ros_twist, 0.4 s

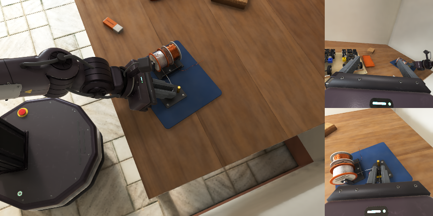R 549 -71 822, 79 4 -61, 5 -100 0, 12. L 378 316 965, 94 -33 -7, -31 -94 14, 110. Base. Camera 459 -345 1403, 10 36 -93, 98 -17 4

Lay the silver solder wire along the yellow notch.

right_twist: {linear: {x: -0.005, y: -0.001, z: 0.033}, angular: {x: 0.00, y: 0.00, z: 0.00}}
right_gripper: {position: 0.012}
left_twist: {linear: {x: 0.000, y: 0.000, z: 0.000}, angular: {x: 0.00, y: 0.00, z: 0.00}}
left_gripper: {position: 0.110}
cmd_vel: {linear: {x: 0.000, y: 0.000}, angular: {z: 0.000}}
